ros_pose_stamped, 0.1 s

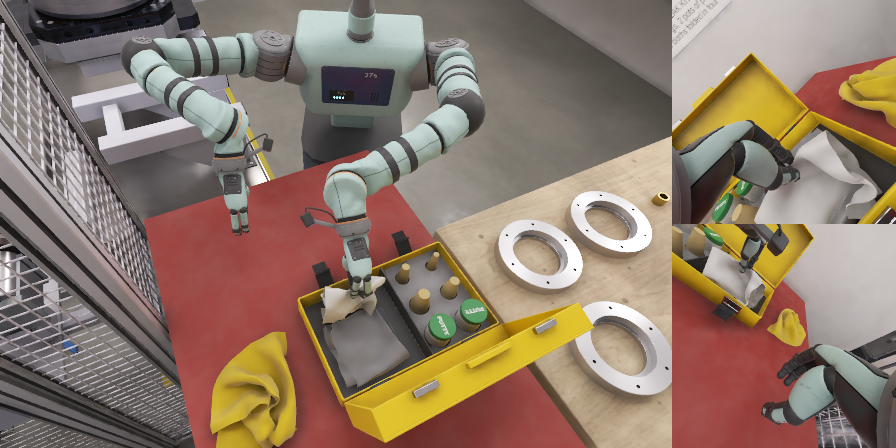R 544 -233 113, 0 0 -100, 99 14 0, 34, tips 13 16 105, 18 63 105, 3 63 105. L 695 9 104, 25 3 -97, -89 -38 -24, 0, tips 12 -30 105, 18 -41 105, 2 -41 106. Base. Camera 1039 -32 792, -59 0 -81, -5 100 3
right_pose: {position: {x: 0.5438, y: -0.2327, z: 0.1130}, orientation: {x: 0.657, y: 0.754, z: -0.001, w: 0.000}}
right_gripper: {position: 0.0341}
right_thumb: {thumb_x: 0.0126, thumb_y: 0.0160, thumb_z: 0.1045}
right_index: {index_x: 0.0176, index_y: 0.0628, index_z: 0.1050}
right_middle: {middle_x: 0.0031, middle_y: 0.0626, middle_z: 0.1050}
left_pose: {position: {x: 0.6952, y: 0.0088, z: 0.1044}, orientation: {x: -0.825, y: 0.551, z: -0.097, w: 0.081}}
left_gripper: {position: 0.0000}
left_thumb: {thumb_x: 0.0120, thumb_y: -0.0297, thumb_z: 0.1049}
left_index: {index_x: 0.0180, index_y: -0.0413, index_z: 0.1052}
left_middle: {middle_x: 0.0015, middle_y: -0.0413, middle_z: 0.1056}
base: {forward: 0.0000, left: 0.0000, turn_left: 0.000}

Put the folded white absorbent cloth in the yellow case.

right_pose: {position: {x: 0.5439, y: -0.2326, z: 0.1128}, orientation: {x: 0.657, y: 0.754, z: -0.001, w: 0.000}}
right_thumb: {thumb_x: 0.0127, thumb_y: 0.0156, thumb_z: 0.1045}
right_index: {index_x: 0.0176, index_y: 0.0628, index_z: 0.1049}
right_middle: {middle_x: 0.0032, middle_y: 0.0627, middle_z: 0.1049}
left_pose: {position: {x: 0.7118, y: 0.0174, z: 0.0926}, orientation: {x: -0.822, y: 0.551, z: -0.108, w: 0.091}}
left_thumb: {thumb_x: 0.0161, thumb_y: -0.0596, thumb_z: 0.0909}
left_index: {index_x: 0.0152, index_y: -0.0226, index_z: 0.0953}
left_middle: {middle_x: 0.0043, middle_y: -0.0320, middle_z: 0.1005}
base: {forward: -0.0001, left: 0.0000, turn_left: 0.000}
